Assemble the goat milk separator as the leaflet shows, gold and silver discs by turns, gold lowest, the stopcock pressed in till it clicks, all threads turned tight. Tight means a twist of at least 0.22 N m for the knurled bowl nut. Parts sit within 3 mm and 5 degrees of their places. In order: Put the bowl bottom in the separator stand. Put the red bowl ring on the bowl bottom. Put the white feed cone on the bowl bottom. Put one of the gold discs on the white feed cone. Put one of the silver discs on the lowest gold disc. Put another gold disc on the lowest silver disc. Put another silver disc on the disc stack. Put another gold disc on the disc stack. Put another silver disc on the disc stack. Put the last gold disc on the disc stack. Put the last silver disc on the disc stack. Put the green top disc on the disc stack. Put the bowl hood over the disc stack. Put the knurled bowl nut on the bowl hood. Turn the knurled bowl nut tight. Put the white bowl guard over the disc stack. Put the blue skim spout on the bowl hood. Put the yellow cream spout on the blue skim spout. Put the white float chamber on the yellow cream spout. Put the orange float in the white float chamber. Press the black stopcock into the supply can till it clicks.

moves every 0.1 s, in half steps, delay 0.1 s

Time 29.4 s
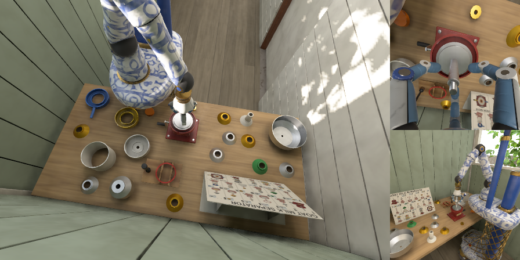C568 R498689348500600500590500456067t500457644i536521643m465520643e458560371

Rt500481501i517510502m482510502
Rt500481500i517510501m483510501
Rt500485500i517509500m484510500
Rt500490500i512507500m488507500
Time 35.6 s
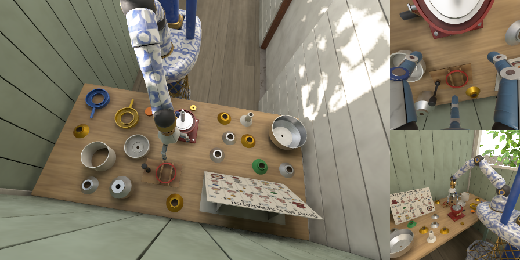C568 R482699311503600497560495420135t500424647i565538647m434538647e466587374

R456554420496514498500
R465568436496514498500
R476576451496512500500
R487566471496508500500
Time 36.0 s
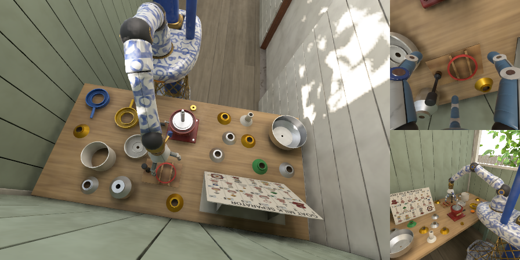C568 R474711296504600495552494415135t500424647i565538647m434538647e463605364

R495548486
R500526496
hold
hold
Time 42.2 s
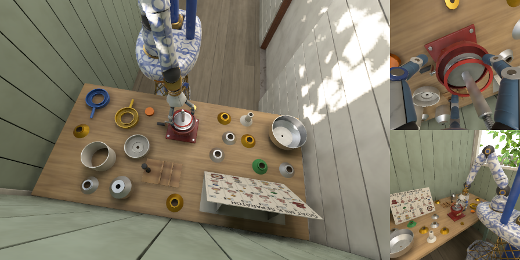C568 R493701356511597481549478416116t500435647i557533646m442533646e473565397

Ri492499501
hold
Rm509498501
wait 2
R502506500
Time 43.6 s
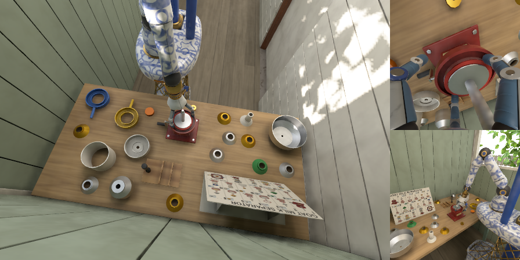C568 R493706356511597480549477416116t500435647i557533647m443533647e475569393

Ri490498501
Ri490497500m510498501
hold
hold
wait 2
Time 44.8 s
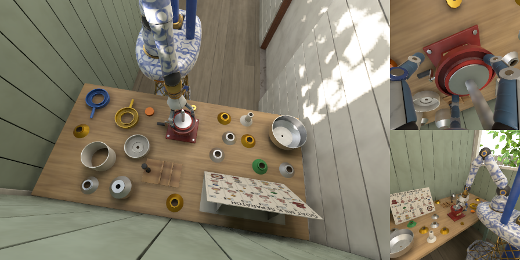C568 R493706356511597480549477416122t500428647i558535648m443535648e475569393

Ri502503500m497503500
Ri503503499m496503499
Ri504503499m495503499
Ri505503498m494503498
R502490498i507504498m493503498
R502466498i508504498m492504497
R500436498504500502500i508503498m492503497
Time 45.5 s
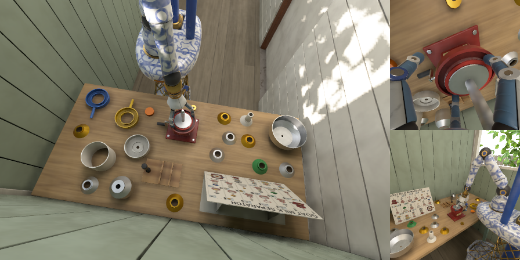C568 R494705356511597480549477416127t500428647i561537647m439537647e474567396

R498412498508500504500i501499500m499500500
R500398498514500507500i499498500m502498501
R502394498521500511500
R502400498523500513500
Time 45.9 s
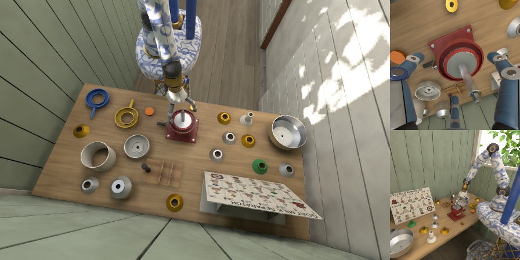C568 R493686356507599487550485415131t500428647i564537647m436537646e470558410

R502414498521500513500
R502440498516500509500
R500472498
hold
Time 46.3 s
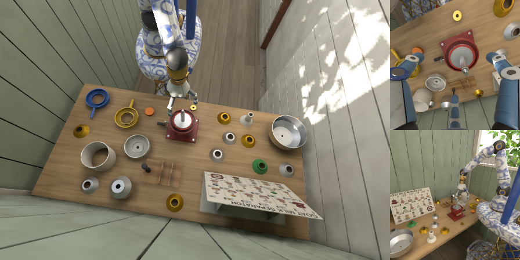C568 R494671356500600499550499413129t500428647i563536647m437537647e470556415

R500500500
hold
hold
R524500503t500502500i497499500m502499500
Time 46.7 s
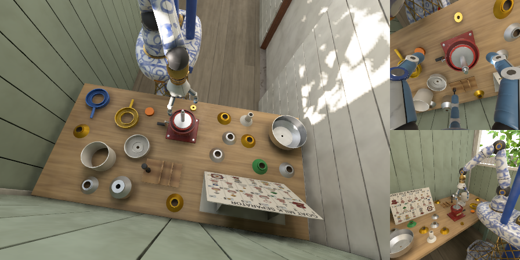C568 R494670356500600500550500413129t500428647i563536647m437537647e470556414

R552500503t500507500i493496500m507496500
R580502506t500511500i490494500m510494500
R596504507t500509500i490494500m510494500
R606510507t500507500i490494500m510494500
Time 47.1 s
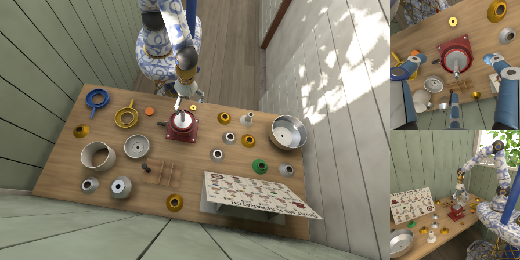C568 R506671357500600500550500413112t500436647i555532647m445532647e475558411

R606516507t500504500i489494500m510494500
R605524509t500505500i489494500m510494500
R603530509t500506500i489494500m510494500
R600536507t500508500i490494495m510494496
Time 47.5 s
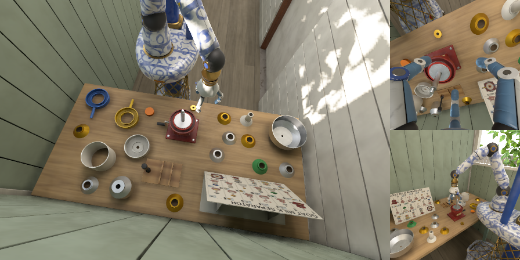C568 R528675358499600500550501413089t500443647i543525647m456525647e485564404

R600540507t500509500i490494491m510494492
R598544507t500509500i490494487m510494488
R596546507t500510496i496498494m504498494
R596546505t500511491i497498494m504498494
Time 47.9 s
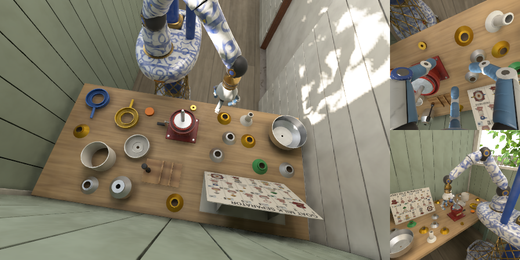C568 R549683360499600501550501413062t500453647i530517636m469518637e499574398

R598544505t500512488m502499496
R598544507t500509493i498499499m502499499
R596544507t500505501i495497498m505497497
R596546507t500499501i499500500m501500499
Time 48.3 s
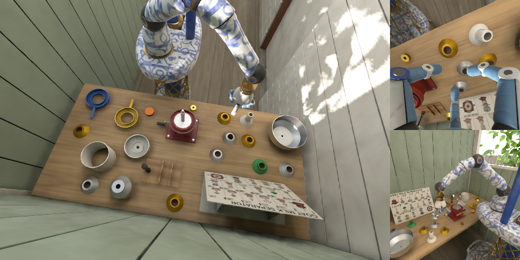C568 R570693361499600501550501413049t500467636i528516633m472516634e514587395

R594550505t500501496m500500499
R582558504t500500495i502501500
R566564503t500501496
R542558500i501500500
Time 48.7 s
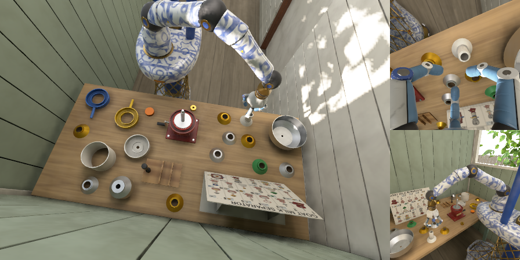C568 R589704363499600501550501413047t500468633i527516633m473516633e526605395

R520546499
R506524500
hold
R500500498
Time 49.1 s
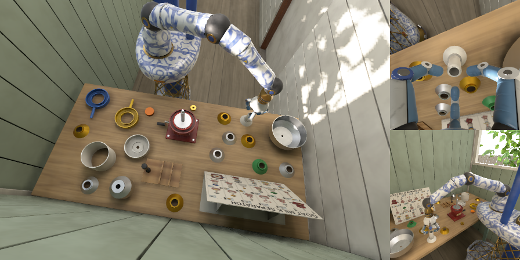C568 R593712363500600500550500414048t500468632i527516632m473516633e529610395

hold
hold
hold
R498516502
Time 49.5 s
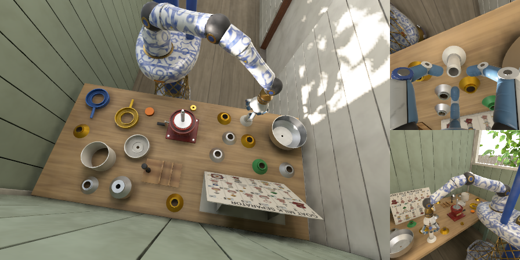C568 R593712363500600500550500414048t500468632i527516632m473516633e529610394

R498532504
R498536504
R500532500
R500520500
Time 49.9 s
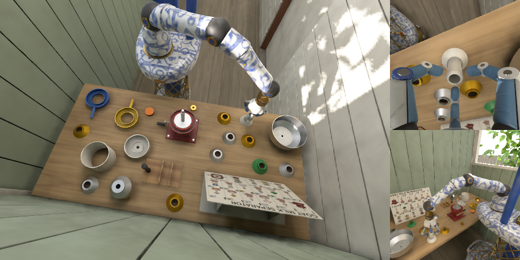C568 R593718363500600500550500414048t500468632i527516632m473516633e530614394

hold
hold
hold
Rt500505500i495497500m505497500
Rt500511500i490495500m510494500
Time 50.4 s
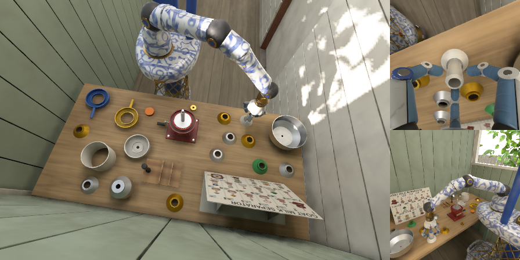C568 R593719363500600500550500414046t500469632i527515632m473516633e530615394

Rt500511500i490494500m510494500
Rt500506500i494496500m505497500
Rt500498500i496497500m505497500
Rt500501498i496498497m504498497
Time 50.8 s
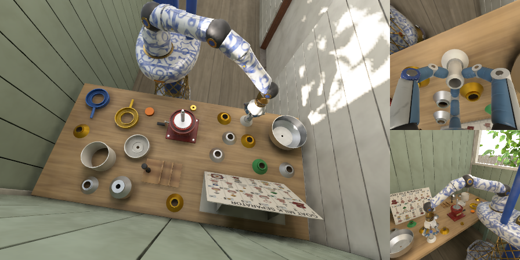C568 R593719363500600500550500414029t500477633i519511633m481511633e530615394

Rt500505496i492495494m508495494
Rt500508496i490495493m509495493
Rt500505498i493497496m507496496
hold
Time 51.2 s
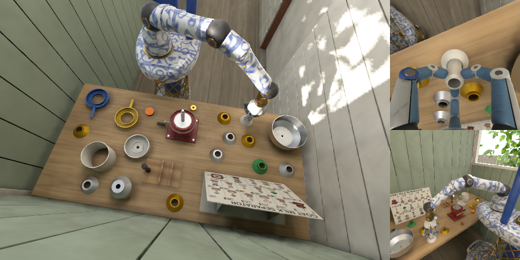C568 R593720363500600500550500414026t500478632i518510632m482510632e530615394

hold
R498474500
R494448498
R474428495i493496496m507496496
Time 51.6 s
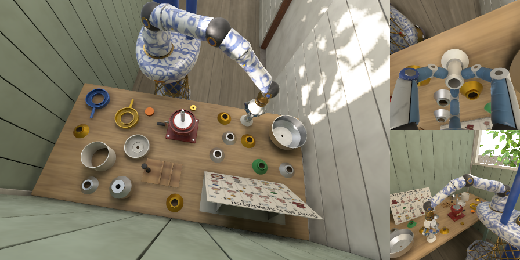C568 R592714363501600500550500414026t500477632i518510632m482510632e529611394

R450418492
R425420490t500506497i492495495m509495495
R411430486t500507496i490495494m510495494
R405436485m510494493
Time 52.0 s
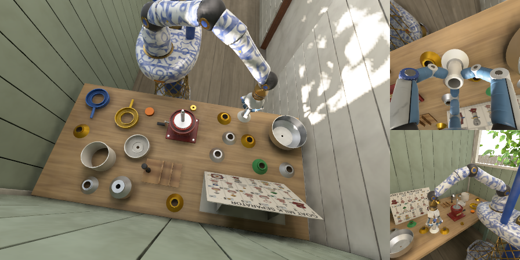C568 R578699361501600499550499413026t500478632i518510632m483510632e518592394

R403436485
R401438485
R403438485
R403436485
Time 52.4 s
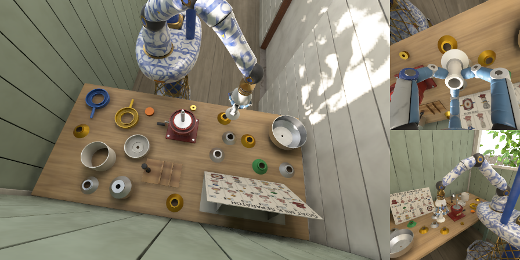C568 R558686358501600499550499414026t500478631i518510632m483510632e503577396

R403436485
R403438485
R403438485
R401438483
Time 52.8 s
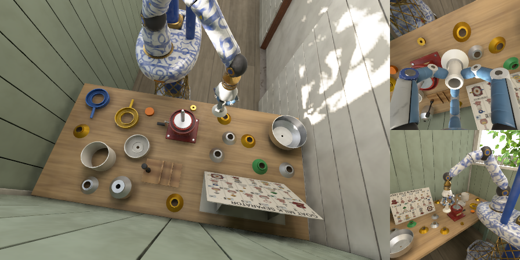C568 R538673355501600499550499414026t500478631i518510632m483510632e488566402

R399440483
R397452483
R393464483
R391480481
